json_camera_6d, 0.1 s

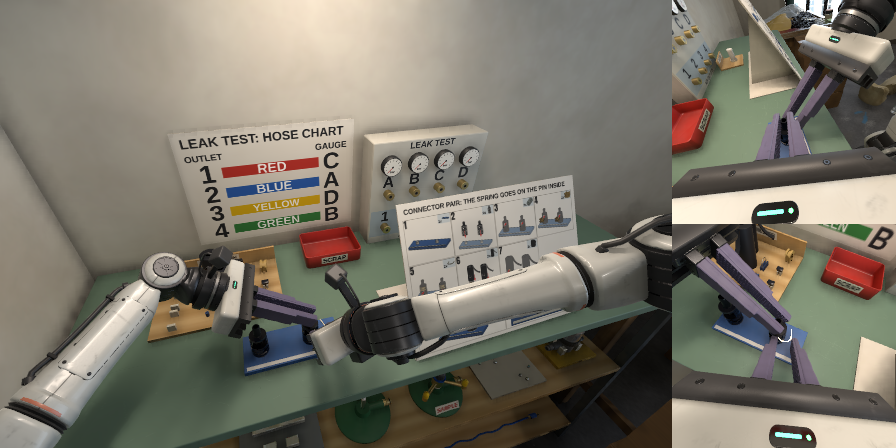R -24 209 600, -35 34 87, 84 -30 46, 24. L -52 172 591, 85 35 41, 16 56 -81, 12. Base. Camera 557, 0 -83 -56
{"right": {"position": [-0.024, 0.209, 0.600], "rotation": [-0.420, -0.890, 0.175, 0.836, -0.305, 0.457], "gripper": 0.024}, "left": {"position": [-0.052, 0.172, 0.591], "rotation": [0.509, -0.755, -0.415, 0.162, 0.557, -0.815], "gripper": 0.012}, "base": [0.000, 0.000, 0.000]}

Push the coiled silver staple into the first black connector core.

{"right": {"position": [-0.026, 0.210, 0.598], "rotation": [-0.369, -0.908, 0.200, 0.876, -0.267, 0.401], "gripper": 0.018}, "left": {"position": [-0.052, 0.172, 0.591], "rotation": [0.508, -0.756, -0.414, 0.160, 0.555, -0.817], "gripper": 0.008}, "base": [0.000, 0.000, 0.000]}
